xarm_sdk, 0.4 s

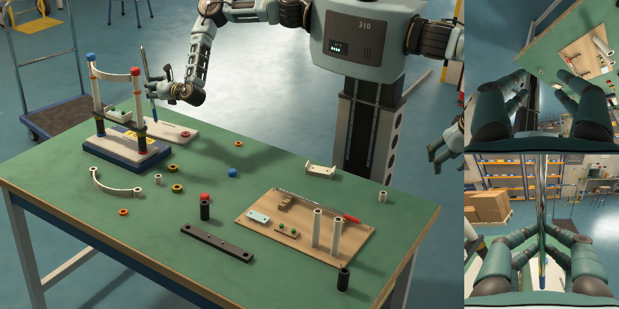R 332 -649 937, -12 -98 -16, -99 12 0, 7, tips 19 -12 130, 19 12 130, -19 12 130, -19 -12 130. L 399 401 1040, -25 -30 -92, 76 -65 0, 44, tips 19 30 131, 19 -30 131, -19 -30 131, -19 30 131. Base. Camera 1660 664 1787, -69 -50 -52, -58 81 0
right.set_servo_cartesian([331.9, -648.8, 936.7, -178.9, -80.6, -98.1])
right.set_gripper_position(56)
right.move_thumb(18.6, -11.9, 129.6)
right.move_index(18.6, 11.7, 130.2)
right.move_middle(-18.6, 11.8, 130.3)
right.move_ring(-18.6, -11.7, 130.2)
left.set_servo_cartesian([399.5, 401.0, 1040.3, 179.8, 23.0, 49.1])
left.set_gripper_position(334)
left.move_thumb(18.6, 30.2, 131.0)
left.move_index(18.6, -29.9, 131.3)
left.move_middle(-18.6, -29.9, 131.3)
left.move_ring(-18.6, 30.0, 131.2)
base.move(0.0, 0.0, 0.0)

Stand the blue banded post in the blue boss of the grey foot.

right.set_servo_cartesian([318.2, -725.3, 921.5, -147.2, -89.5, -129.8])
right.set_gripper_position(0)
right.move_thumb(18.6, 5.0, 121.7)
right.move_index(18.6, -16.2, 114.2)
right.move_middle(-18.6, -16.2, 113.3)
right.move_ring(-18.6, 16.2, 114.2)
left.set_servo_cartesian([399.5, 401.0, 1040.2, 179.8, 23.1, 49.1])
left.move_thumb(18.6, 30.3, 130.5)
left.move_index(18.6, -30.6, 130.9)
left.move_middle(-18.6, -30.6, 130.9)
left.move_ring(-18.6, 30.7, 130.8)
